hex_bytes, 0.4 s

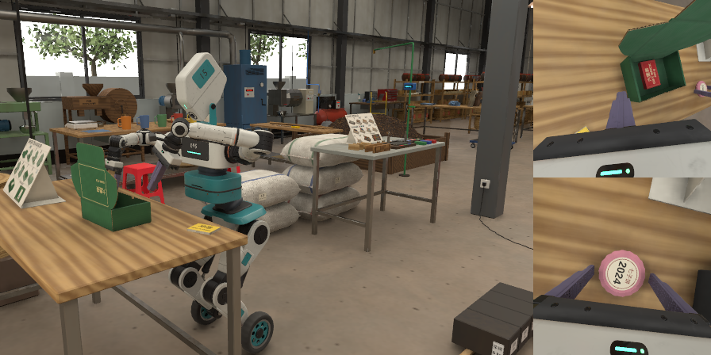R -784 540 2132, -19 97 -18, -69 0 73, 128. L -429 386 1624, -47 87 12, -59 -41 70, 0. Base. Camera 556, 0 21 98, 100 0 0

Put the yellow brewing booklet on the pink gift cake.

800800800800800800360800800800800800800FDF800800800
